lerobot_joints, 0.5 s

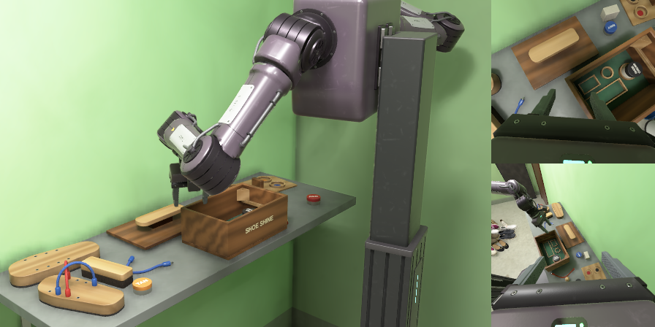R joints 104 127 -72 144 -65 38 -111, 323 -296 489, 49 55 -67, 81 -58 11, 110. L joints 17 43 -43 111 -58 -42 -115, 421 97 144, 29 -32 -90, -74 -68 0, 67. Torso joints 890. Base. Camera -423 1340 729, 45 -84 -31, -88 -48 0
{"right_j1.pos": 103.9, "right_j2.pos": 126.7, "right_j3.pos": -72.2, "right_j4.pos": 143.9, "right_j5.pos": -65.3, "right_j6.pos": 38.3, "right_j7.pos": -110.5, "right_grip.pos": 100, "left_j1.pos": 17.1, "left_j2.pos": 42.8, "left_j3.pos": -42.7, "left_j4.pos": 111.2, "left_j5.pos": -58.3, "left_j6.pos": -41.7, "left_j7.pos": -114.6, "left_grip.pos": 61, "t1.pos": 890.0, "forward.pos": 0.0, "left.pos": 0.0, "turn_left.pos": 0.0}

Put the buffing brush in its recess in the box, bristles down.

{"right_j1.pos": 103.9, "right_j2.pos": 126.7, "right_j3.pos": -72.2, "right_j4.pos": 143.9, "right_j5.pos": -65.3, "right_j6.pos": 38.3, "right_j7.pos": -110.5, "right_grip.pos": 100, "left_j1.pos": 17.5, "left_j2.pos": 49.2, "left_j3.pos": -35.4, "left_j4.pos": 106.4, "left_j5.pos": -63.3, "left_j6.pos": -40.4, "left_j7.pos": -98.9, "left_grip.pos": 61, "t1.pos": 889.9, "forward.pos": 0.0, "left.pos": 0.0, "turn_left.pos": 0.0}
